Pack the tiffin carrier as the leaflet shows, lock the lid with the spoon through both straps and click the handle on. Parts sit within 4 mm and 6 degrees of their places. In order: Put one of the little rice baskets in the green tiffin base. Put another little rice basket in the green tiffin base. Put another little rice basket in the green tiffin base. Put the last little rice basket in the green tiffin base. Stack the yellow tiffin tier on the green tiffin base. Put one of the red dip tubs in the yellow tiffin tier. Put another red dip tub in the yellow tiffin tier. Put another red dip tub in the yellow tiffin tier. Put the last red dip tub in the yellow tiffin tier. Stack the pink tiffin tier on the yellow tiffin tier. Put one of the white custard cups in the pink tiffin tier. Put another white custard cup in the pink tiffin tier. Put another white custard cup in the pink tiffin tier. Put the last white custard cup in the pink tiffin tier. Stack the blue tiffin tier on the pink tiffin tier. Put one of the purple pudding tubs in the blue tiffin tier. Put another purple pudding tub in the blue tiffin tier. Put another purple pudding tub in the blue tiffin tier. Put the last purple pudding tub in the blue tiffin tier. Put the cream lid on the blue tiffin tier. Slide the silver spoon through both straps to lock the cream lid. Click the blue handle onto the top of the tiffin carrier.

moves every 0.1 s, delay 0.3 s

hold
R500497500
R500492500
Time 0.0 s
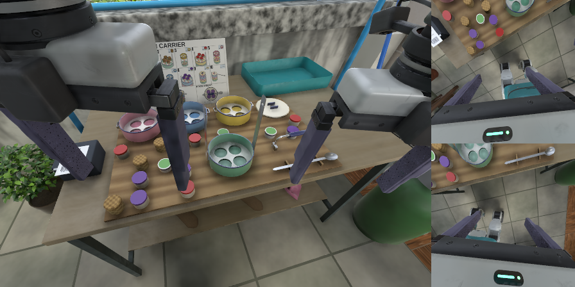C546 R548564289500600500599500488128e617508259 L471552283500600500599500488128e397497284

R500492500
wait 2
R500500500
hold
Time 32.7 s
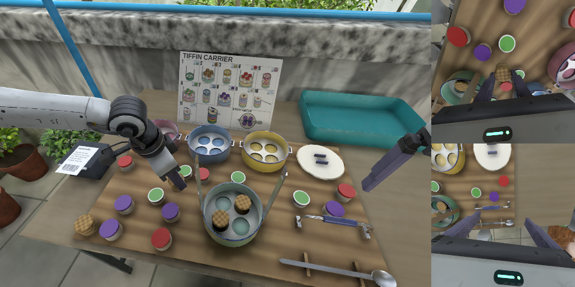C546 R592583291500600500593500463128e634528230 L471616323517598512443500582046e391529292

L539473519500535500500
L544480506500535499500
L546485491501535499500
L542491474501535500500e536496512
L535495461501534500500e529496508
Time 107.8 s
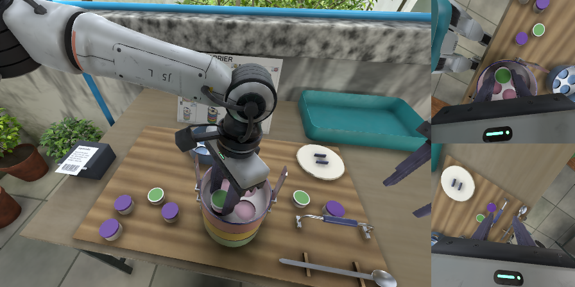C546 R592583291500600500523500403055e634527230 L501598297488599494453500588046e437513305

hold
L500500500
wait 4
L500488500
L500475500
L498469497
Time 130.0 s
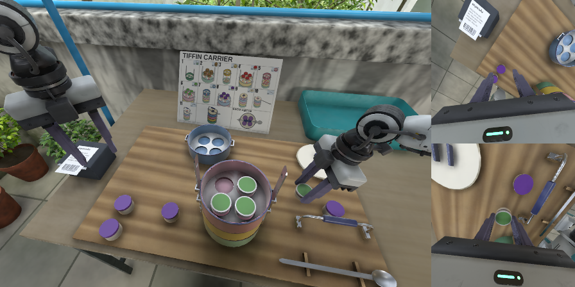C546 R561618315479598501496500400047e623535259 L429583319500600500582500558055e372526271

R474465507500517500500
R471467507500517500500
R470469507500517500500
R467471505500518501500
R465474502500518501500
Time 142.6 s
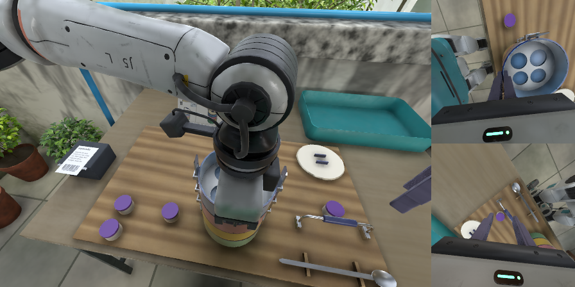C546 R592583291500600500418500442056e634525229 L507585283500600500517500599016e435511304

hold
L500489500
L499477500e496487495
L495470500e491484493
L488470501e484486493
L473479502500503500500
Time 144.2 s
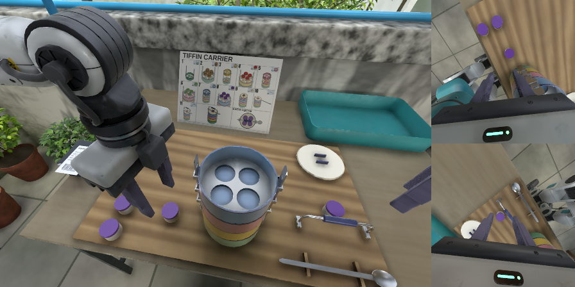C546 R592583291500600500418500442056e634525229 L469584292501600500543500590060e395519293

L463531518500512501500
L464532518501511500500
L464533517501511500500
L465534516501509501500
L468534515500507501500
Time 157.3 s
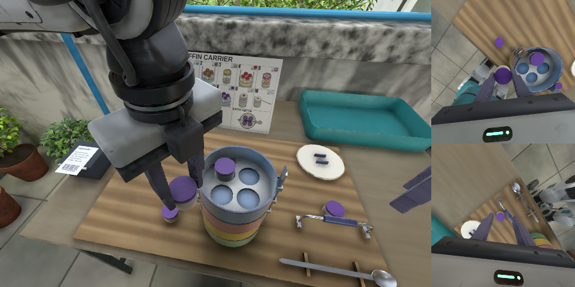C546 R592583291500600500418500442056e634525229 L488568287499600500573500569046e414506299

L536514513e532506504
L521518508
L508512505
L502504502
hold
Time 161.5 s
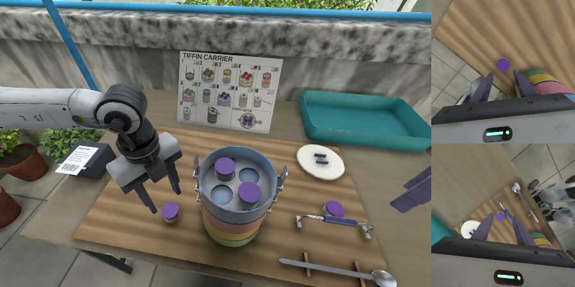C546 R592583291500600500418500442056e634525229 L467610303505600495572501570059e390533292

L500504501
hold
hold
L500508500
L500516500
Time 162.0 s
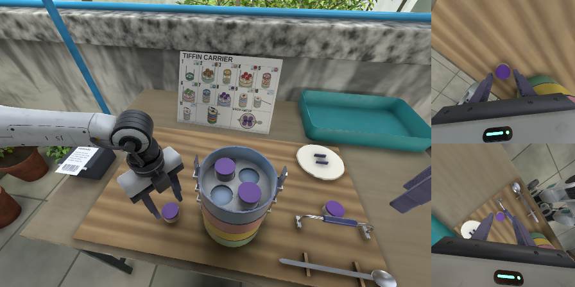C546 R592583291500600500418500442056e634525229 L466621304505600495572500570059e391538292

L500519500
L500517500
L500510500
hold
hold
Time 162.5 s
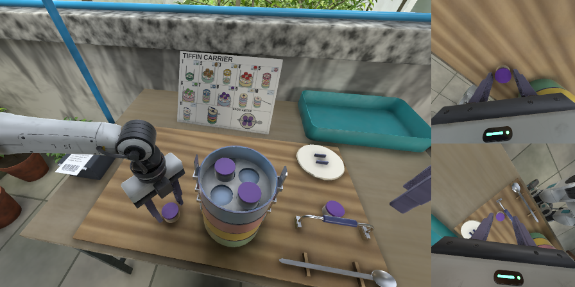C546 R592583291500600500418500442056e634525229 L466627304505600495572500570059e391541293

L500500500500500500483
hold
hold
hold
hold
hold
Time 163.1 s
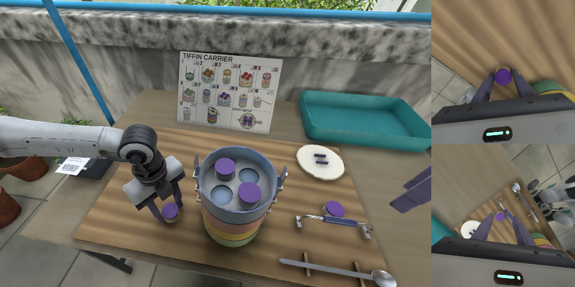C546 R592583291500600500418500442056e634525229 L466629304505600495572500570046e392543293

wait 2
L500487500
L500473500
L501459499500496500500
Re500500500 L501451499500490500500e496476497
L502447498500482500500e498472497
L504447496499474500500
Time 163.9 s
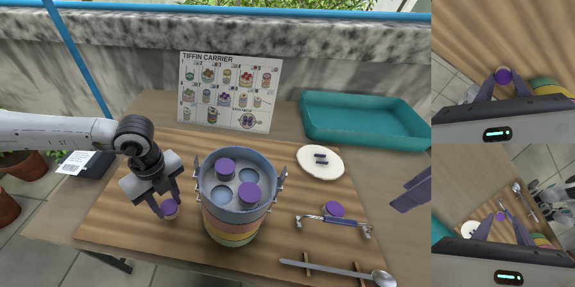C546 R592583291500600500418500442056e634525229 L466621304505600495571500570046e391540292

L506448494499470500500
L508448493499469500500
L512450488499469500500
L517453484499469500500
L523461478500469500500e520467505
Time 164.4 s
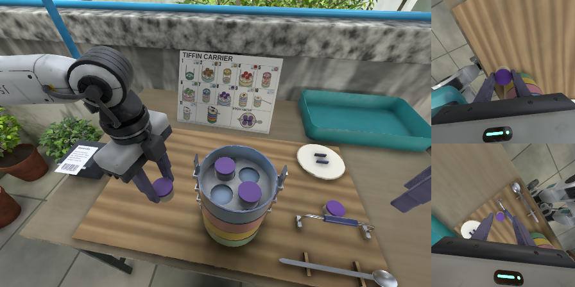C546 R592583291500600500418500442056e634524229 L468591302507600498535500594046e389526290

L530468474500469500500e529464507
L537474478499469500500e538466509
L543480489499470500500e544470509
L545491507499473499500e545480510
L542502520500478499500
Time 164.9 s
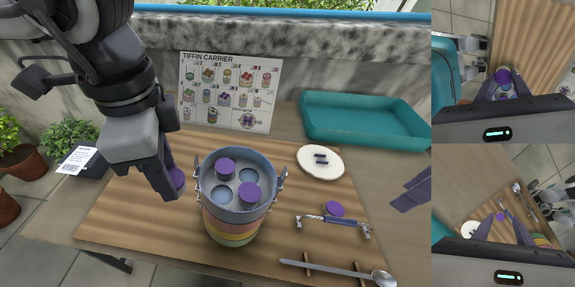C546 R592583291500600500418500442056e634525229 L481570291506600502476499597046e399509293

L529512520500487499500
L515518512
L506513506
hold
hold
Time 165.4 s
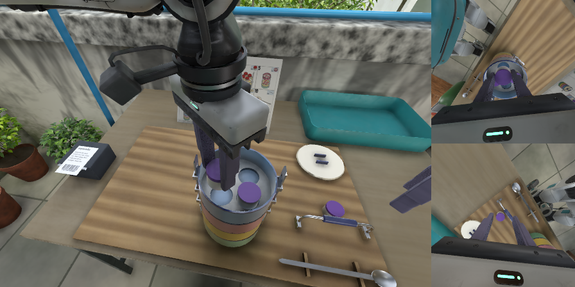C546 R592583291500600500418500442056e633525229 L500569296505600503442500581046e421501298

hold
L500512500
L500524500
L500529500
L500527500
L500521500
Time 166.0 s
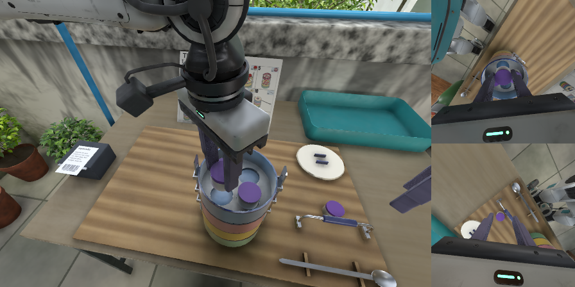C546 R592583291500600500418500442056e634525229 L501572297506600504442500581046e423503300

L500514499500500500510
L499506499500500500509
L500501500
hold
hold
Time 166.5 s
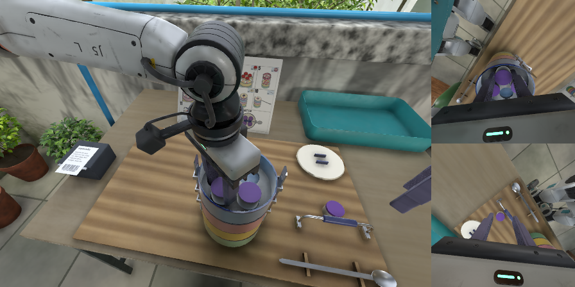C546 R592583291500600500418500442056e634525229 L501586296505600504442500581046e424509302

hold
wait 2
R488500506 L500489500
R475500514500501500500 L499477500
R463501520500503500500 L495470496e494484492
R456502524500505500503e481479543 L491470490e491483490
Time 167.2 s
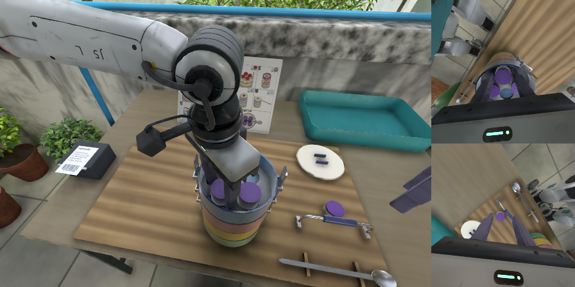C546 R592583291500600500418500442056e634525229 L501586296506600504442500581055e423509302

R453503526500506500500e475479546 L481478478e483487489
R452504527501507500500 L471488470e475493488
R452508527501508501500 L462497477499500501500e467500487
R456512527501508501505 L457504490e460507486
R472519522500507501500 L453508505498500502500
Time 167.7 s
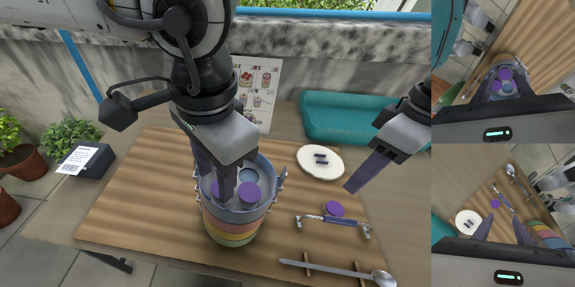C546 R572584302500600499415500448056e625515250 L497573291506600504442500581055e418502298

R491526514501506501500 L452509516
R515530502501506500500 L453509522499500502500
R533530493501507500500 L454509525499500502500
R542530488501508501500 L455509528499500502500
R544531486500508500500 L456509530499500503500
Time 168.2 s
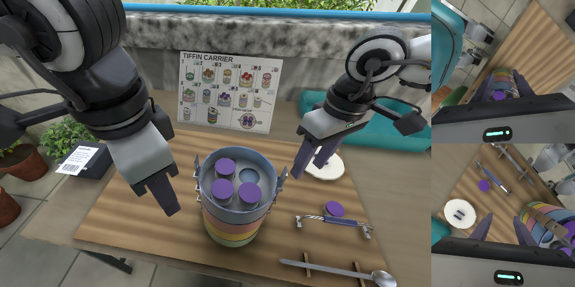C546 R554593314500600499408500460061e612514268 L474574289505600503442501581055e396508289

R542533486500507500500 L456509530e480514480
R538533487500505500500 L457510531500500502500e483512481
R528530490 L457509532500500502500e486512484
R517524494500501499500 L459509532e490510488
R508513498 L467508526
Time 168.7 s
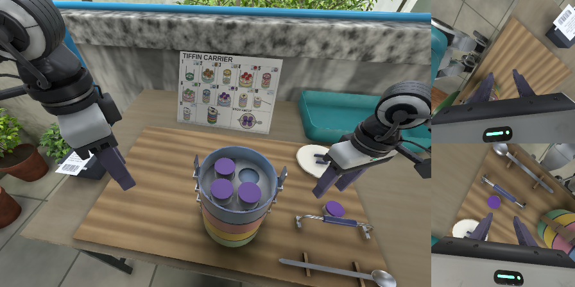C546 R575610308500600500404500473061e624524255 L449579304502600500442501581055e378519277

R503504499 L476506519
L487502510
L496501504
L500500501
L500500500500500501500
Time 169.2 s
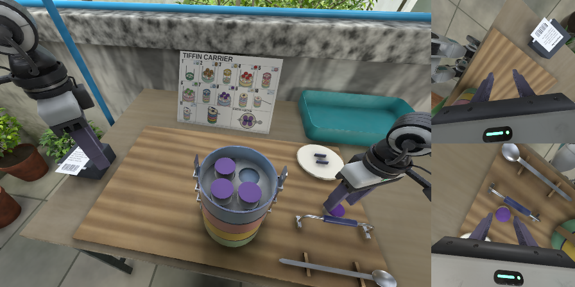C546 R584620305500600500403500475061e628528250 L430583318501600500442501581055e372524270

hold
R500502500
R500509501
R500516501
R500519500e498503505
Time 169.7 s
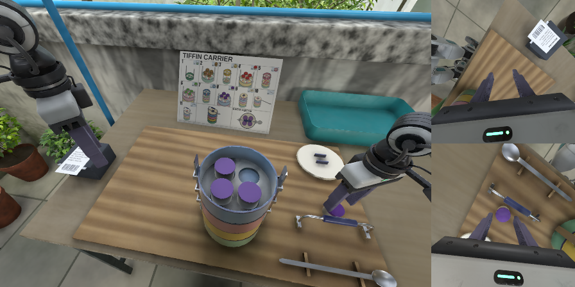C546 R584620305500600500403500475061e628528250 L429583319500600500442500581055e372524270

R500517500
R500510500
hold
hold
R500500500500500501482
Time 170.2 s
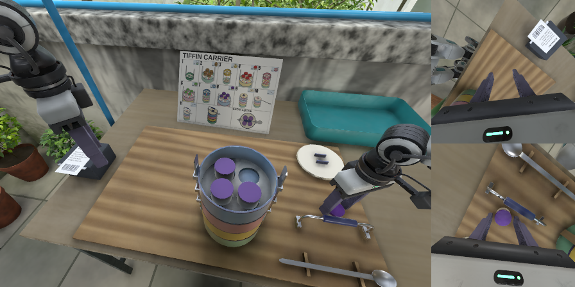C546 R584628305500600500403500476061e627530252 L429583319500600500442500581055e372524270

hold
R500500500500500500500
hold
hold
hold
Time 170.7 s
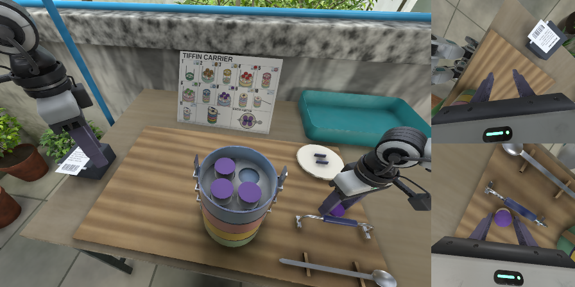C546 R584629305499600500403499475061e627531252 L429583319500600500442500581055e372524270

hold
hold
R500487501
R498474502
R490465507500502500500
R482461514500505500500
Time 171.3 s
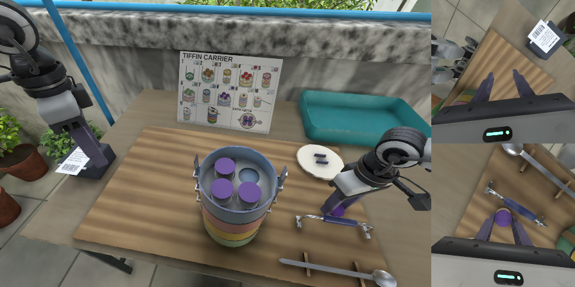C546 R584628305500600500403500475046e627530252 L429583319500600500442500581055e372524270

R476460519499509500500e486480520
R474463521499513500500
R474466521500516500500
R474468520500518500500
R474468521500518500500
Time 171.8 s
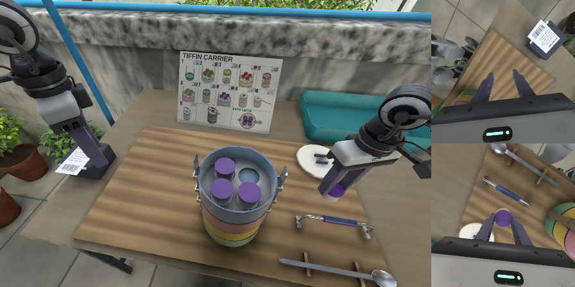C546 R575608312500600500401500486046e624524255 L429583319500600500442500581055e372524270

R473469521500518500500
R473469521501518500500
R473469520501518500500
R471469518500517500500e472481516
R469470515500517500500
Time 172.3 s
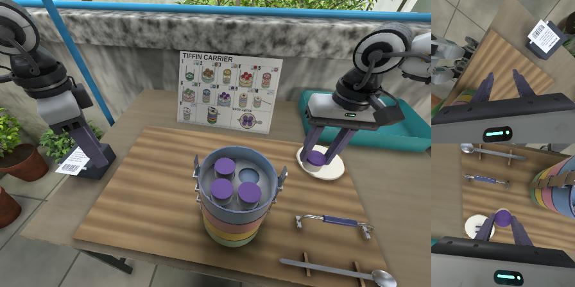C546 R562592322500600499401500516046e612515268 L429583319500600500442500581055e372524270

R468470512501518500500
R467471507501518500500
R465473498500518500500
R464478489500518500500
R467486478500518500500
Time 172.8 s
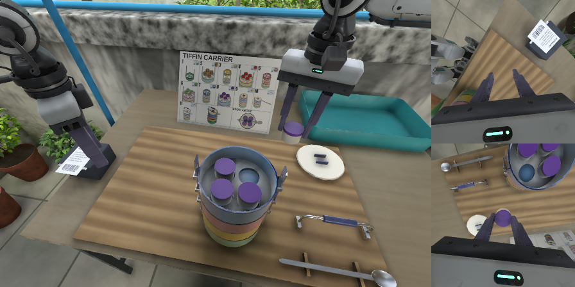C546 R546575331500600500413500548046e597505276 L429584319500600500442500581055e372524270

R471494467500517501500
R473501461500514501500
R474507460499511500500e495487493
R480513469499506500500
R488516481
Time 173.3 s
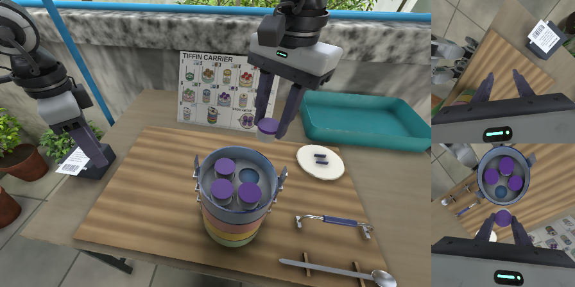C546 R526566321500600501436499577046e587497277 L429584319500600500442500581055e372524270

R496511492
R499504498
R500500500
L500500500
R500502500
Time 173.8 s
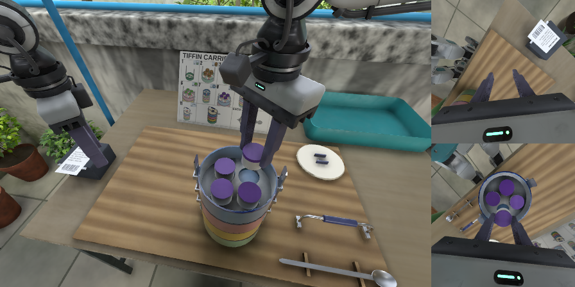C546 R519571309500600500442500581046e585494276 L429583319500600500442500581055e372524270

R500512500
R500523500
R500528500
R500527500
R500520499
R500513500500500500510
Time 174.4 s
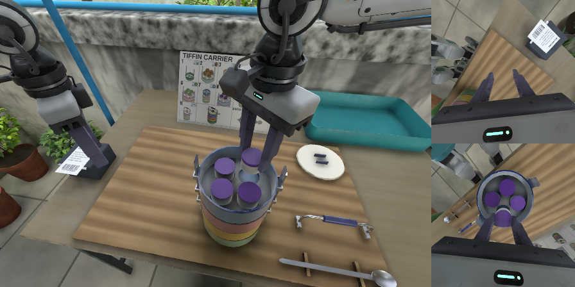C546 R519577309500600500442500581046e585496277 L429583319500600500442500581055e372524270

R499507500500500500509
hold
hold
hold
hold
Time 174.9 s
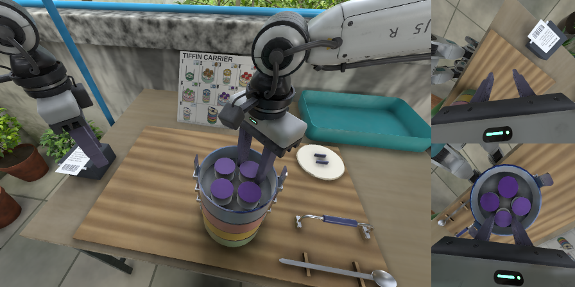C546 R519586309500600500442500581046e585500280 L429583319500600500442500581055e372524270

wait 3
R500488500
R501476501
R504470504
R509470510500499500500
R519478522500492500500
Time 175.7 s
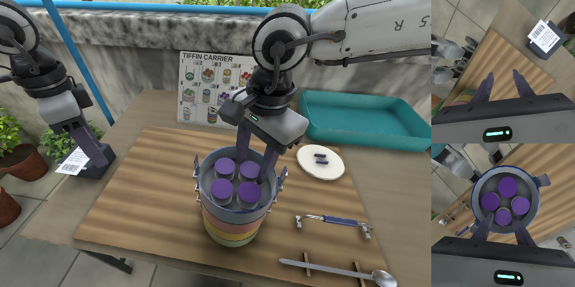C546 R519584309500600500442500581055e585499279 L429583319500600500442500581055e372524270

R529489532500482500500
R535502533500472500500
R536512530500466500500
R535519525500463500500
R535523522501462499497e515519500
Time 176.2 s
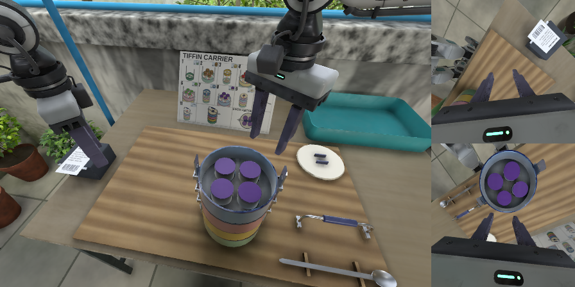C546 R529572320500600500427500569055e590498277 L429583319500600500442500581055e372524270

R536525520501462499500e515519499
R535526519501462500500e514519499
R535527518500462500500
R535527517500461500500
R535528516501461500500
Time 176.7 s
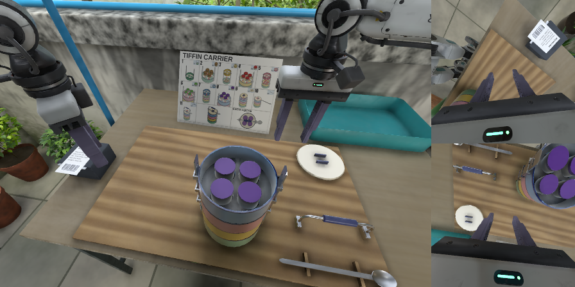C546 R548583332500600499400500505055e598510278 L429583319500600500442500581055e372524270

R535528516501462500500
R535528516501462500500
R535529515501462499500
R534529515501462499500
R534529515500463500500
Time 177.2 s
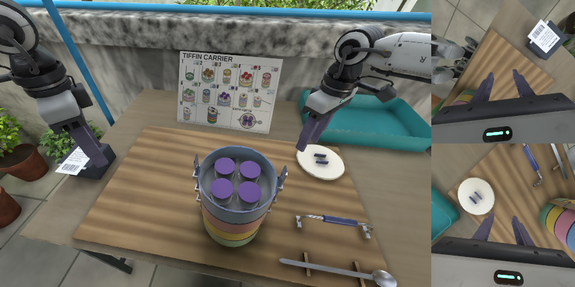C546 R566597341499600499418499443052e604521277 L429583319500600500442500581055e372524270

R536530515500468500500
R536531515501476500500
R530526513501486499500
R521518509
R511509505
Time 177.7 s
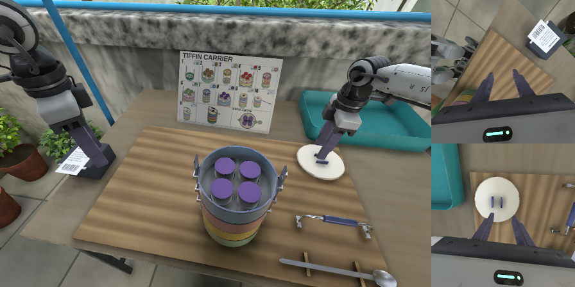C546 R587615350499600499476499403052e605532278 L429583319500600500442500581055e372524270

hold
hold
hold
R499508500
R498516500500501500500
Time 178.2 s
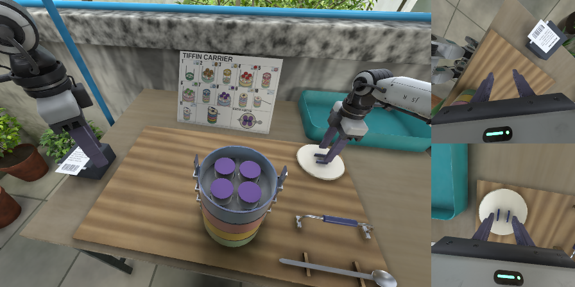C546 R595622353500600500484500401052e603538280 L429583319500600500442500581055e372524270

R499519500
R500516500
R500510500
hold
hold
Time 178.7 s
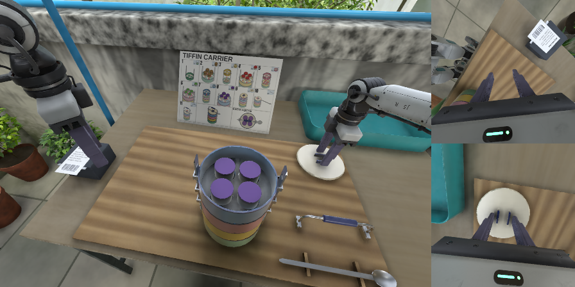C546 R595628353500600500483500401052e602541281 L429583319500600500442500581055e372524270

R499499500500500500468
hold
R500500500
hold
hold
hold
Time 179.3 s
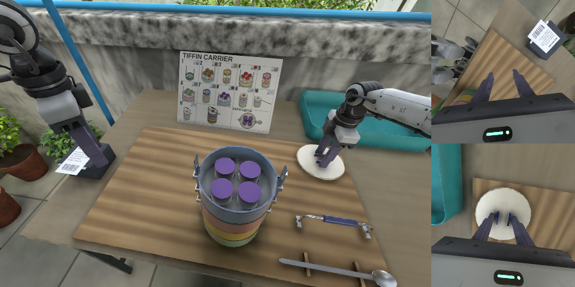C546 R594630353500600500483500401052e601542281 L429583319500600500442500581055e372524270

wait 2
R500490500
R499478500
R492467497
R484461493e509475494 Le500500500
R476459490e507472494
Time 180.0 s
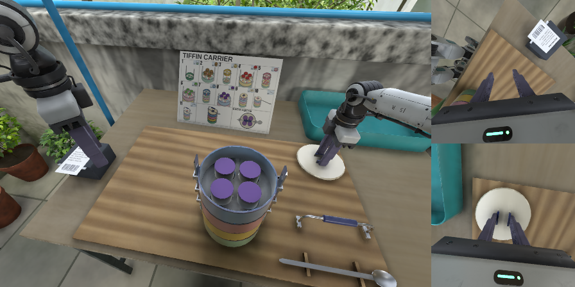C546 R594628353500600500483500401038e601542281 L429583319500600500442500581055e372524270

R471460488
R468461487
R468461487
R467462487
R466463486
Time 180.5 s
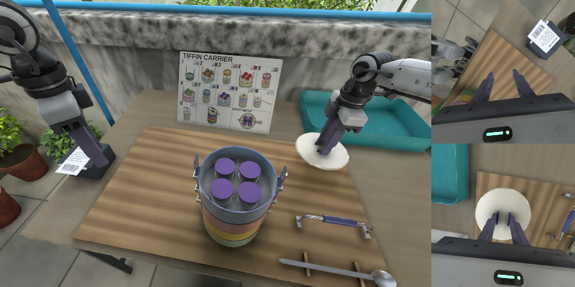C546 R586611350500600500483500401038e605529278 L429583319500600500442500581055e372524270

R466463486
R465463486
R465464485
R465466484
R464467483
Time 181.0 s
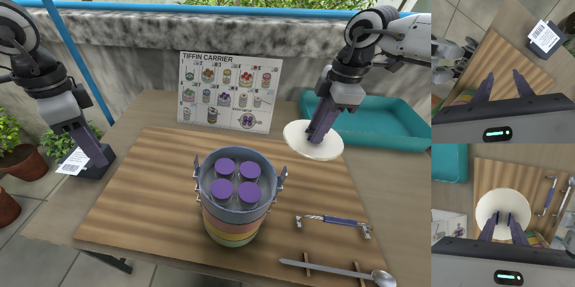C546 R566588342500600500483500401038e604519277 L429583319500600500442500581055e372524270

R464468482e485479501
R463469480
R462472478
R462476475
R462480473
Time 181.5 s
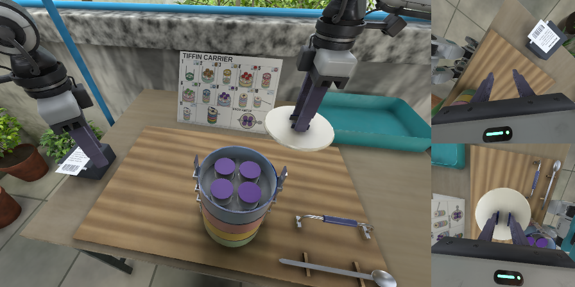C546 R547569333500600500483500401038e597508278 L429583319500600500442500581055e372524270

R462487469
R462494466
R464502465e486490500
R466507467e486492501
R475513475e489497503
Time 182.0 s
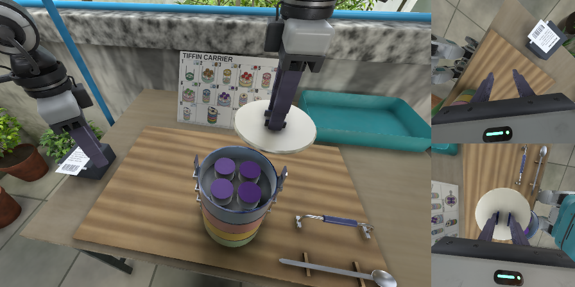C546 R526557318501600500483500401038e588500278 L429583319500600500442500581055e372524270

R485515485
R494510493
hold
hold
R500505501
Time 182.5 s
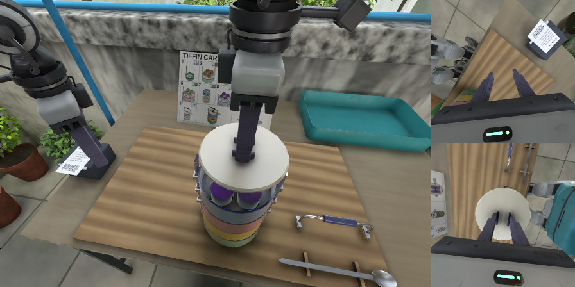C546 R511562303501600500483500401038e582497280 L429583319500600500442500581055e372524270

R500511501
R500517500
R500521500
R501521500
R500518500
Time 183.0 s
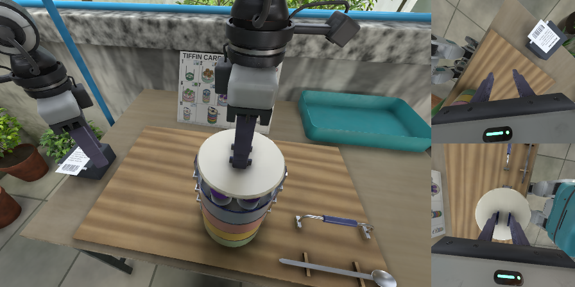C546 R510565303500600500483500401038e581498280 L429583319500600500442500581055e372524270

R500513500
R500509499500500500513
R500504500
R500501500
hold
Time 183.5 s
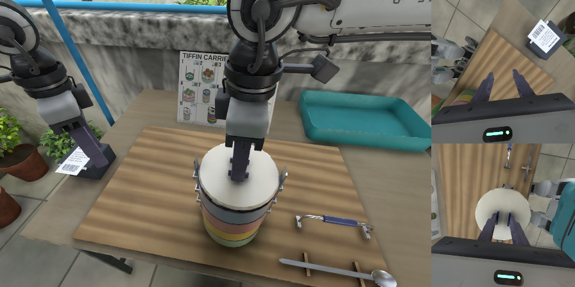C546 R510575303500600500483500401038e582503283 L429583319500600500442500581055e372524270

hold
hold
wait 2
R500488500
R501475500
R503465497
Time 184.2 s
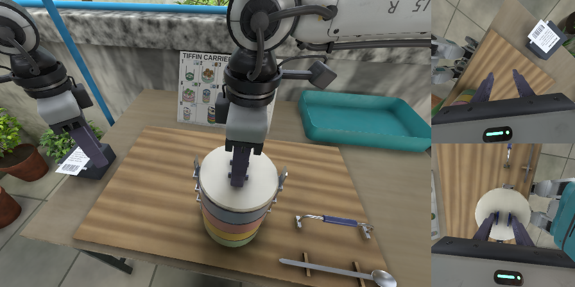C546 R510577303500600500483500401051e582503283 L429583319500600500442500581055e372524270

R508461492
R520467481e519484481
R531478472500500500500e531489477
R538494469e539499476
R541507470e542507476
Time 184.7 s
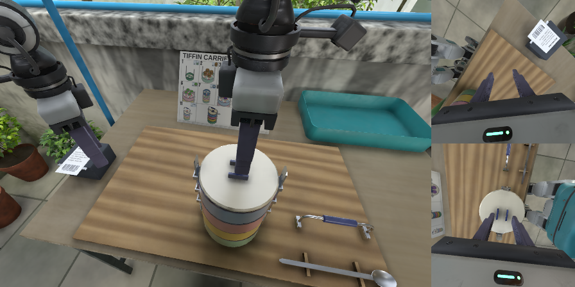C546 R512563301500600500483500401051e584498279 L429583319500600500442500581055e372524270

R543516474e542514476
R544521478e541519475
R544525480e540523473
R543526482e538525470
R543527484e535528467
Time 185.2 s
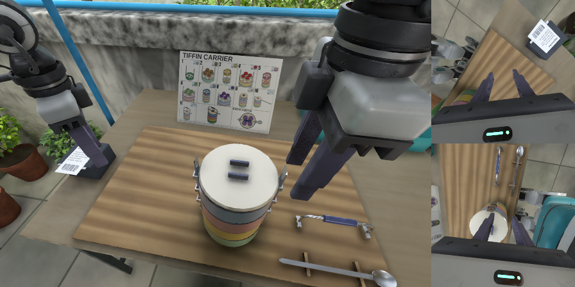C546 R532560286499600501483501401051e605498266 L429583319500600500442500581055e372524270

R543528485e532530463
R543529486e529532459
R542529487
R541530487
R540531487
